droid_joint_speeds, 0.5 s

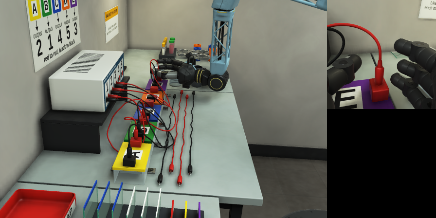R joints 5 70 -10 106 -13 -91 100, 878 -104 107, 99 10 4, 10 -99 0, 53, tips 0 -43 177, 30 27 178, 0 34 172, -30 27 178. Torso joints 578. Base. Camera 214 1235 550, 39 -83 -39, -90 -44 2

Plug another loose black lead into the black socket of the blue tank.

[0.01, -0.01, 0.00, 0.04, -0.01, -0.03, -0.01, 0.77, 0.000, 0.019, -0.003, 0.000, 0.000, 0.000, 0.000, -0.001, 0.009, 0.000, 0.000, 0.000, 0.000, -0.001, 0.000, 0.000]
